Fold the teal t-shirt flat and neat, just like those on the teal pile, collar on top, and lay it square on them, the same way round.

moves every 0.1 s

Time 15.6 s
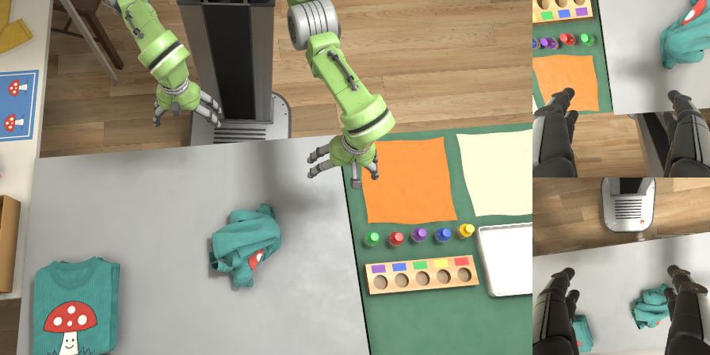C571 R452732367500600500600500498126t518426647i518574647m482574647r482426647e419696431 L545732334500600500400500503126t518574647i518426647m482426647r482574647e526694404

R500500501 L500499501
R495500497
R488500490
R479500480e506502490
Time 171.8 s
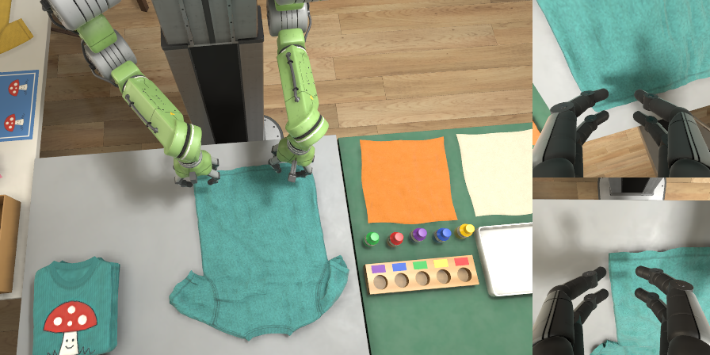C571 R454774342500600501599500512040t518472647i518528647m482528647r482472647e406719401 L516775350489599499403489523035t518526647i518474646m482474647r482526647e513714427

R495491489499498500500 L486495496497515504500
R496491487499497500500 L486495497497514504500
R497490483499497500500 L485495498496514504500
R497490480499498501500 L483495498496514504500
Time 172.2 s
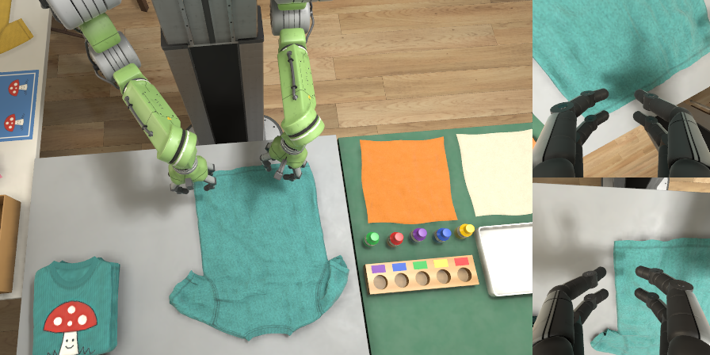C571 R453770335500600499599500516040t518472647i518528647m482528647r482472647e409718399 L509772349483598497411486544035t518526647i518474646m482474647r482526647e515714427

R497490476498498500500 L482496498496514504500
R497491473498497500500 L481496497496514505500
R497491469498497500500 L479496497496514505500
R497491466498498500500 L478496497496514504500
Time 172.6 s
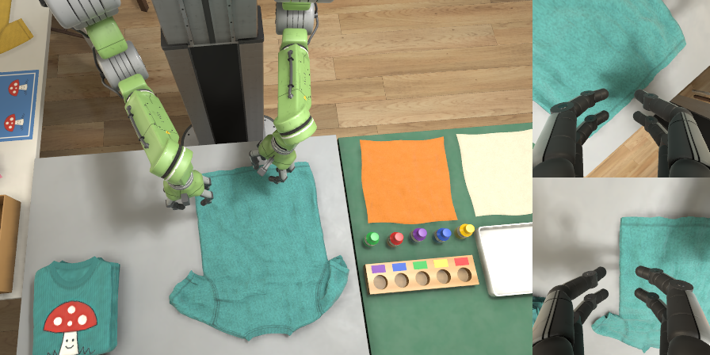C571 R451766323500600497598500520040t518472647i518528647m482528647r482472647e415718393 L501771348476597495423484562035t518526647i518474646m482474647r482526647e518714427

R496491463498498500500 L476497498496514504500
R496491459498497500500 L475497498496513504500
R497491456498497500500 L474498498496513504500
R497492455498498500500 L474498498496514505500
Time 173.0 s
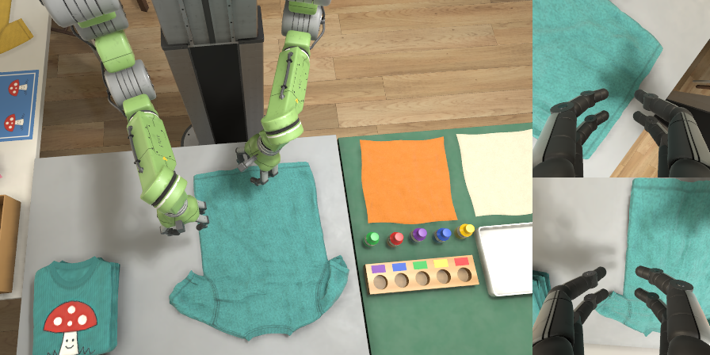C571 R450762305501600495597501523040t518472647i518528647m482528647r482472647e421717380 L490770347470595495438485577035t518526647i518474646m482474647r482526647e523715426

R497492453498498500500 L473498498496514505500
R498493452498498500500 L472499499496513504500
R498494460498498500500 L476499499496511503500
R498495471498498500500 L483499499497508503500
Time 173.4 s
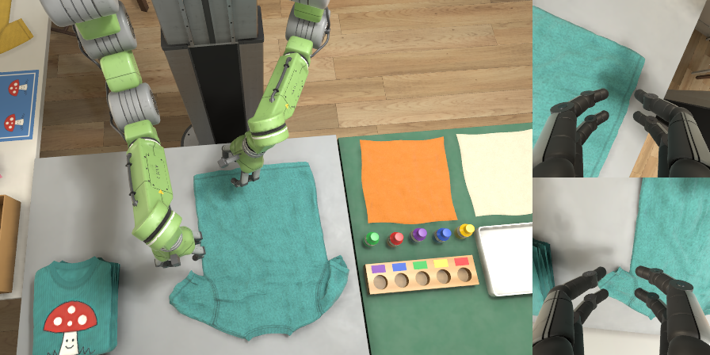C571 R449760286501600494596501526040t518472647i518528647m482528647r482472647e426715364 L479769346465593495454487588035t518526647i518474646m482474647r482526647e526717422

R499497485498499500500 L491500500499504502500
hold
L499499502
hold
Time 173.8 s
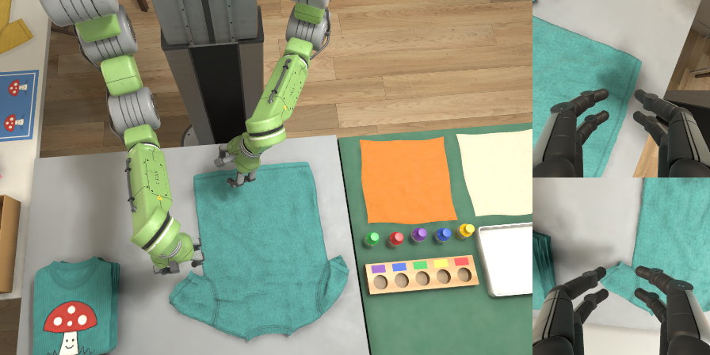C571 R449759284501600492596501527040t518472647i518528647m482528647r482472647e426714361 L477769346463593496456486589035t518526647i518474646m482474647r482526647e526717421

hold
hold
R500500500 L500500500
L500501499
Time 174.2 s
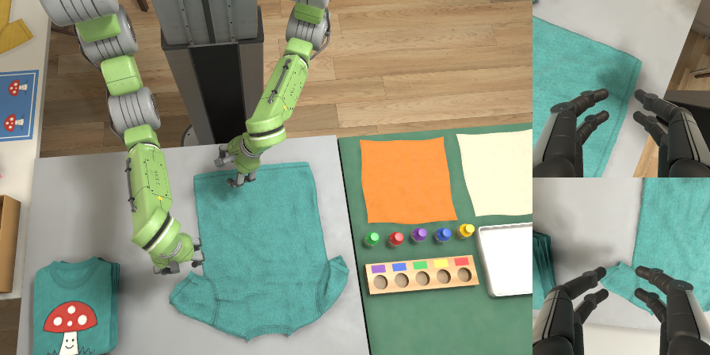C571 R449760284501600492596501527040t518472647i518528647m482528647r482472647e426714361 L477769345463593496456486589035t518526647i518474646m482474647r482526647e526717421

R500500501
L500500501
hold
R500499501
R499500497499500500500 L496499501499502500500
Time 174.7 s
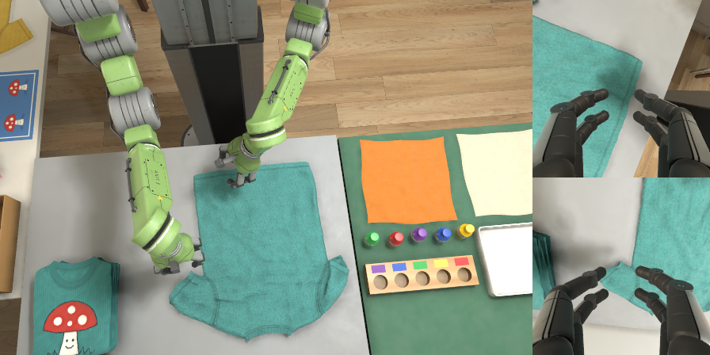C571 R449760284501600492596501527040t518472647i518528647m482528647r482472647e427714361 L477769345463593496456486589035t518526647i518474646m482474647r482526647e526717420

R498502490497500499500 L489500499498504501500
R496505481494499498500 L481502497496506502500
R495509474492499497500 L474504496495509503500
R494513471490499496500 L471506496494511503500
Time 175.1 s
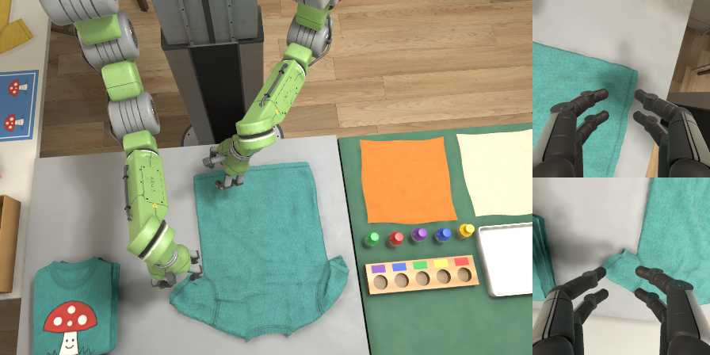C571 R448762276503599485596501528040t518472647i518528647m482528647r482472647e426716358 L470770344461592495464490593035t518526647i518474646m482474647r482526647e527719417

R493517472489498496500 L471507495494511503500
R494520475489498496500 L472509496494511503500
R494522478489499496500 L474511497494511504500
R494524481490499497500 L476513498494510503500
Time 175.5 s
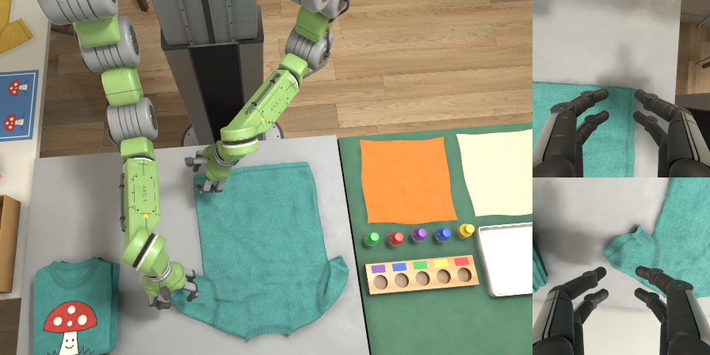C571 R445770264509595471595500530040t518472647i518528647m482528647r482472647e425719358 L458774342456589494480497598035t518526647i518474646m482474647r482526647e527722411

R494528484493499498500 L478516498496507502500
R495527488496500499500 L481517498498504502500
R496524492 L487516498
R498515495 L493511500
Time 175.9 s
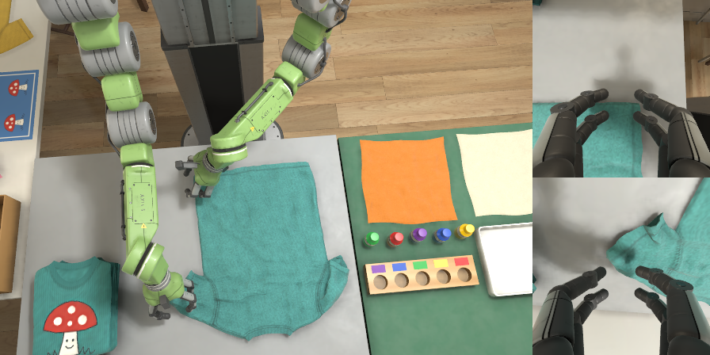C571 R443781258511593465595500530040t518472647i518528647m482528647r482472647e424720356 L450782341453588494487500599035t518526647i518474646m482474647r482526647e525724406

R499506499499500500500 L497504501
hold
hold
L500500501
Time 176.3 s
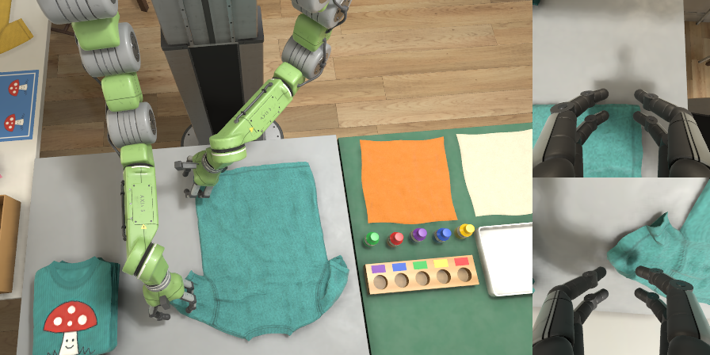C571 R443783257511593465595500530040t518472647i518528647m482528647r482472647e424721356 L449783341453588494487500599035t518526647i518474646m482474647r482526647e525724406

hold
hold
R500502501 L500502501
R500504501 L500504501
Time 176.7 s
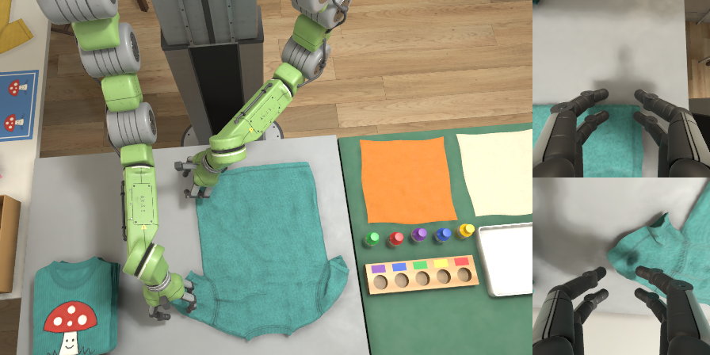C571 R443784257511593465595500530040t518472647i518528647m482528647r482472647e424721356 L449784341453588494487500599035t518526647i518474646m482474647r482526647e525724406

R500507501 L500507501
R499508501 L500508501
R499509501 L500509501500499500500
R499509501499499500500 L500510502
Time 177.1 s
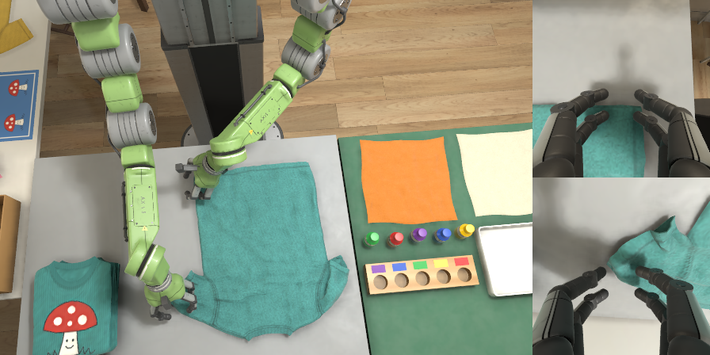C571 R443788257511593465595500530040t518472647i518528647m482528647r482472647e424721356 L449787341453588493486500599035t518526647i518474646m482474647r482526647e525724406

R499508502 L500508502
R499505501 L499505501
hold
L500503501
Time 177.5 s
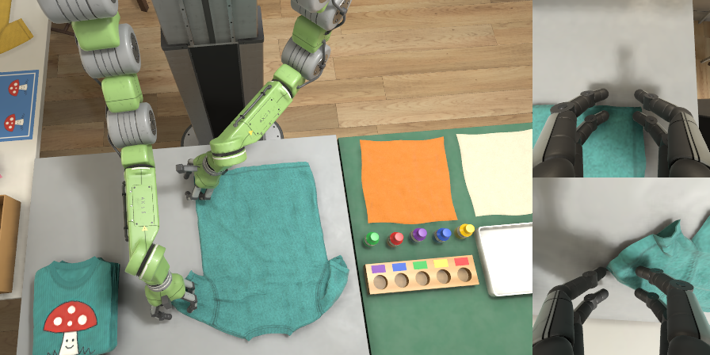C571 R442789258512593464595500531040t518472647i518528646m482528647r482472647e424721356 L449789341453588493486500599035t518526647i518474646m482474647r482526647e525725405

hold
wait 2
Rt500505500i500496500m500494500r500505500 Lt500495500i500504500m500505500r500495500
R499502501
Rt500505500i500496500m500494500r500505500 Lt500495500i500504500r500495500
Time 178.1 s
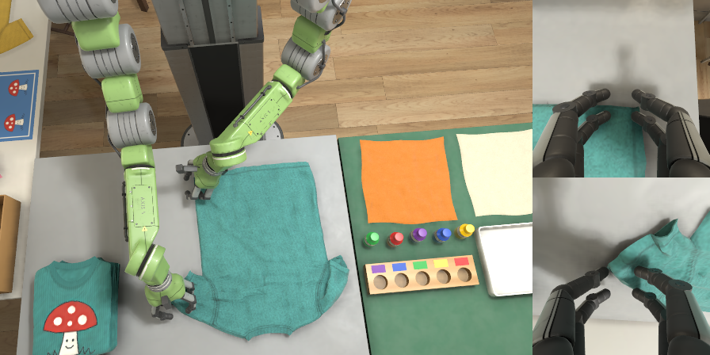C571 R442789257512593464595500531034t518475647i518526646m482524647r482475647e424721356 L448789341453588493486500599029t518522647i518477646m482477646r482523646e525725405

Rt500505500i500496501m500494500r500505500 Lt500495500i500504500m500505500r500495500
Rt500505500i500496501m500494500r500505500 Lt500495500i500504500r500496500
Rt500505500i500496500m500494500r500505500 Lt500495500i500504500m500504500r500496500
Rt500505500i500495500m500494500r500505500 Lt500495500i500504500m500504500r500496500
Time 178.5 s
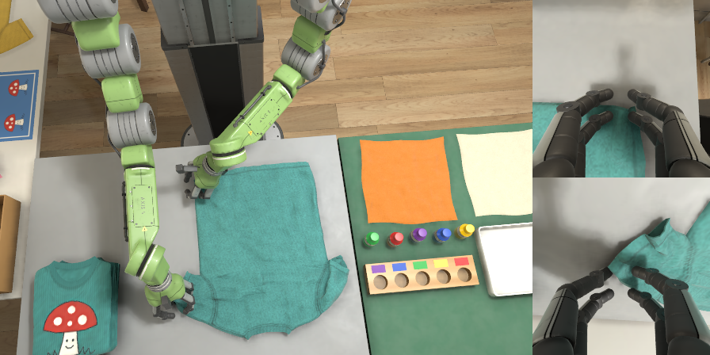C571 R442789257512593464595500531024t518482647i518522646m482516647r482482647e424721355 L448789341453588493486500599017t518515647i518482646m482481646r482518646e525725405

Rt500505500i500495500m500494500r500505500 Lt500495500i500504500m500504500
Rt500505500m500494500r500505500 Lt500495500i500504501m500504501r500496501
Rt500505500i500496500m500494500r500505500 Lt500495500i500504501m500504501
R500502502t500505500i500496500m500494499r500505500 Lt500495500i500505500m500505500r500496500
